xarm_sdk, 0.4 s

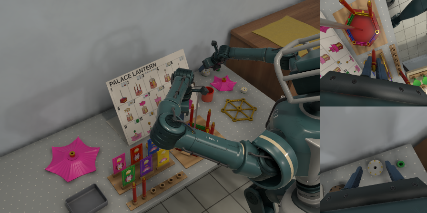R 715 -338 42, 57 -15 -81, -26 -97 -1, 66. L 433 173 201, -1 0 -100, -71 71 1, 13. Base. Camera -202 918 1175, 52 -52 -68, -69 -72 2
right.set_servo_cartesian([715.1, -338.1, 41.6, -179.5, -35.7, -15.4])
right.set_gripper_position(512)
left.set_servo_cartesian([433.1, 172.8, 200.7, 179.4, -0.3, -134.9])
left.set_gripper_position(98)
base.move(0.0, 0.0, 0.0)

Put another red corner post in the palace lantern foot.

right.set_servo_cartesian([715.1, -338.0, 41.2, -179.5, -35.7, -15.4])
left.set_servo_cartesian([503.3, 104.3, 171.5, 180.0, -0.3, -134.8])
left.set_gripper_position(0)
